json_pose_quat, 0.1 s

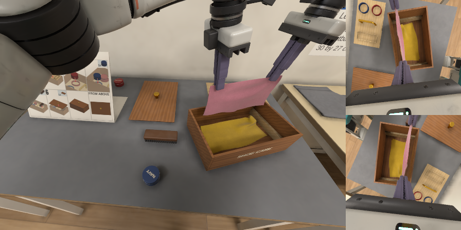R 553 -335 243, -5 17 -98, 97 25 0, 2. L 506 -144 242, 4 -17 -98, -97 -24 0, 2. Base. Head 0 46. Camera 150 0 474, 69 0 -72, 0 -100 0
{"right": {"position": [0.553, -0.335, 0.243], "rotation": [0.073, -0.612, -0.786, -0.054], "gripper": 0.002}, "left": {"position": [0.506, -0.144, 0.242], "rotation": [0.053, 0.786, -0.612, 0.069], "gripper": 0.002}, "base": [0.000, 0.000, 0.000], "head": [0.000, 0.804]}

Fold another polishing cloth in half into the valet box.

{"right": {"position": [0.569, -0.332, 0.202], "rotation": [0.073, -0.612, -0.786, -0.053], "gripper": 0.003}, "left": {"position": [0.521, -0.140, 0.200], "rotation": [0.054, 0.786, -0.612, 0.068], "gripper": 0.003}}
